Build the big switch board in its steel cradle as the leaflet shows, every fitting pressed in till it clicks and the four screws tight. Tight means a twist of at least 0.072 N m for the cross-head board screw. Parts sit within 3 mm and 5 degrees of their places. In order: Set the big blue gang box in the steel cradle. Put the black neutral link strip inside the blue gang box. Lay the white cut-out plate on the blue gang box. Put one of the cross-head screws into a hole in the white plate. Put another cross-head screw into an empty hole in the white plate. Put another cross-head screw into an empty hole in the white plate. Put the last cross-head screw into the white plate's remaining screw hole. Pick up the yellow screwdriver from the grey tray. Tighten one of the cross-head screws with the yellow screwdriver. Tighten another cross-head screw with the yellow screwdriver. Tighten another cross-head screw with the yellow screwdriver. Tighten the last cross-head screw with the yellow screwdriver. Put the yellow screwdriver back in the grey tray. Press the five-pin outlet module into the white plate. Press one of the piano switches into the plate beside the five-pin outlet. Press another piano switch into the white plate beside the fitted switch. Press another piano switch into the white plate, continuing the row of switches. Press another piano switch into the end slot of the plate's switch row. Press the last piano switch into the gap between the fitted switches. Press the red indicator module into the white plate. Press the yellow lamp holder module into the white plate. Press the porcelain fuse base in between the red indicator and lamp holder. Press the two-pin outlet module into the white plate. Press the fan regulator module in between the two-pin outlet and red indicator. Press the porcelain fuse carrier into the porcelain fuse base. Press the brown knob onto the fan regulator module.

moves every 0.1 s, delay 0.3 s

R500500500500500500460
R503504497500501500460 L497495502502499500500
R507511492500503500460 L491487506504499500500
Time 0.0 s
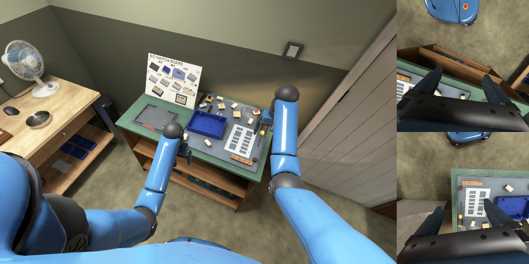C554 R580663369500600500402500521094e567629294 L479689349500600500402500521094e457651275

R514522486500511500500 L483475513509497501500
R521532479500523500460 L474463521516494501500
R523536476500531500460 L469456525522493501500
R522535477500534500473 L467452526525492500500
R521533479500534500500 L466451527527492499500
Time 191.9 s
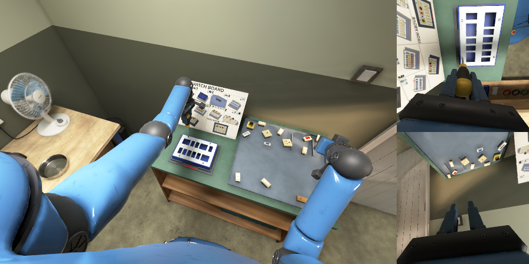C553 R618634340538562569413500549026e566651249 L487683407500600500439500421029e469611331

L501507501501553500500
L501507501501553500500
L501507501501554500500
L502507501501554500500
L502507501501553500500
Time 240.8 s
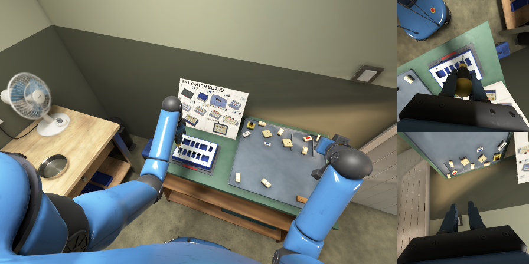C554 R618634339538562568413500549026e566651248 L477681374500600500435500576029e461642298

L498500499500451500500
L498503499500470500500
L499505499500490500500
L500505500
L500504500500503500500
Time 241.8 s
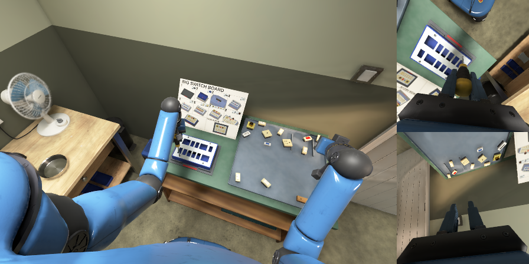C553 R618634340538562568413500549026e566651248 L476683375500600500400500493029e460642299

L502503499500552500500
L502503498500552500500
L502503498500551500500
L502503497500552500500
L501503497499552500500
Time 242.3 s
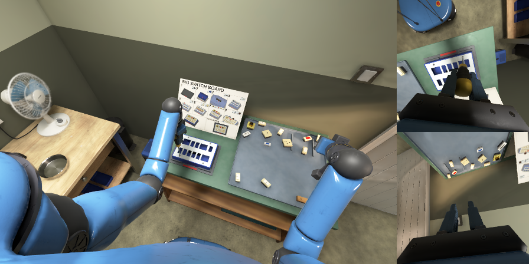C553 R618634339538562568413500549026e566651248 L477683374500600500437500577029e461642298

L500503497499551499500
L499503497499551499500
L499503497499552500500
L499503497499548501500
L499503497499530500500
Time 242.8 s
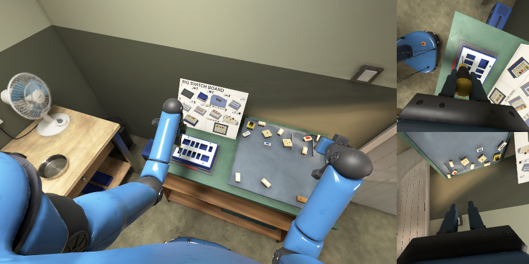C553 R618634339538562568413500549026e566651248 L477683373500600501528499596029e461643297

L500502498500511500500
hold
hold
L499502499499522500500
L498502498499541500500
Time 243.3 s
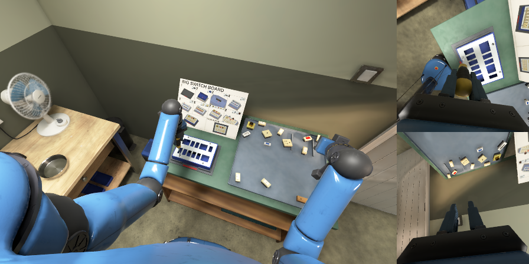C553 R618634339538562568413500549026e566651248 L477683372500600501581499559029e461643296

L498502498499530500500
hold
hold
hold
L500498499498496501500
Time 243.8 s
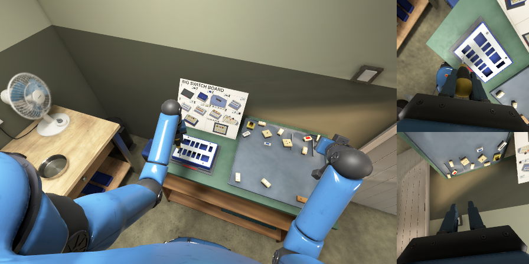C554 R618634339538562568413500549026e566651248 L476683372501600501597499524029e460643295

L500494499498489501500
L501494501499472500500
L502497501500455500500
L502499501500448500500
L501499502500447500500
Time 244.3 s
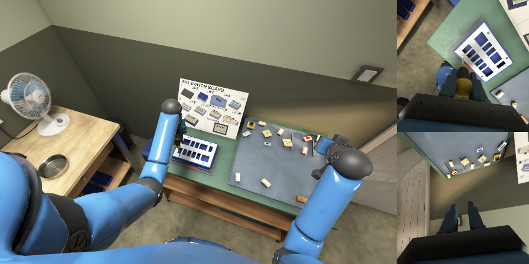C554 R618634339538562568413500549026e566651248 L476682372500600500595500531029e461643296

L501499502500447500500
L500499502500447500500
L500499502500447500500
L499500502500450500500
L499502501500470500500
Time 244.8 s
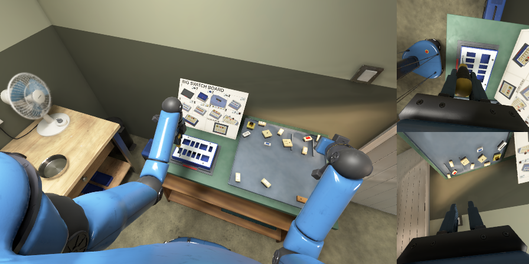C554 R618634339538562568413500549026e566651248 L477681373500600500530500595029e461642297

L500505500500490500500
L500505500
L500504500500503500500
L500503499500521500500
L501503498501540500500
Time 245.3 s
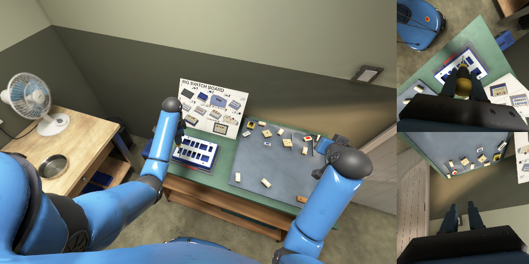C554 R618634339538562568413500549026e566651248 L477682374500600500463500593029e461642298

L501503497500548500500
L500503498500546500500
L499503498500529500500
hold
hold
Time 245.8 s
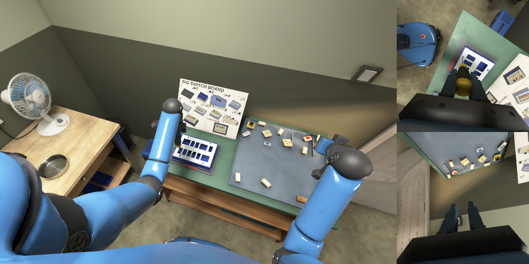C553 R618634339538562568413500549026e566651248 L477683373500600500511500599029e461643297

hold
L499503498499523500500
L499503498499541500500
L499503498499530501500
hold
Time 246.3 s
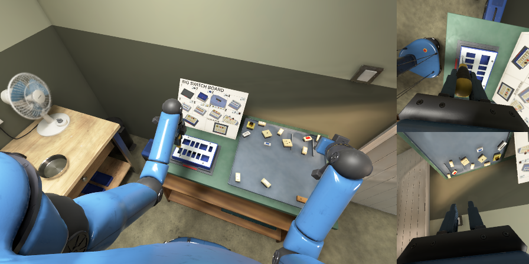C553 R618634340538562568413500549026e566651248 L477683373500600501536499593029e461643297

hold
L499503499499501500500
hold
hold
L499503498499523500500
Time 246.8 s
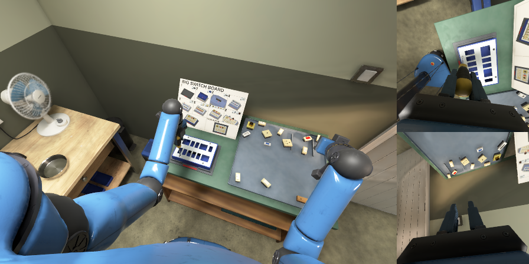C553 R618634339538562568413500549026e566651248 L477683373500600501569500572029e461643297

L498503497499541500500
L499503498500529500500
L499503498499511501500
hold
hold
